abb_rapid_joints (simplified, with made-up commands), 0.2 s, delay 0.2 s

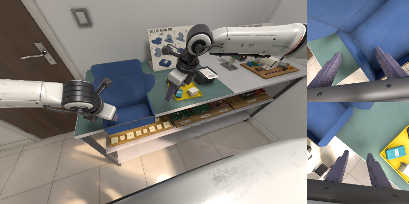R joints 109 54 -105 116 -87 76 28, 454 -210 974, 19 9 -98, 54 -84 3, 45. L joints 109 27 -117 118 -109 71 63, 472 112 916, 42 7 -91, -47 -84 -28, 86. Torso joints 359. Base. Head -17 49. Camera 145 -23 1325, 63 -20 -75, -30 -95 0
T_ROB_R: MoveAbsJ [109.3,54.2,-104.7,116.0,-86.8,76.3,28.2], v10, fine, tool0;
T_ROB_R: g_MoveTo 45.3;
T_ROB_L: MoveAbsJ [109.0,27.5,-117.0,118.1,-109.4,70.8,62.7], v10, fine, tool0;
T_ROB_L: g_MoveTo 85.6;
Set_torso [358.9];
Set_base [0.0,0.0,0.0];
Set_head [-17.3,48.7];

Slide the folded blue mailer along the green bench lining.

T_ROB_R: MoveAbsJ [108.3,63.6,-104.0,115.2,-83.8,78.7,0.3], v200, fine, tool0;
T_ROB_L: MoveAbsJ [106.8,30.0,-113.7,116.6,-104.0,71.4,73.1], v80, fine, tool0;
T_ROB_L: g_MoveTo 45.6;
Set_base [0.1,-0.1,0.0];
Set_head [-17.2,48.7];
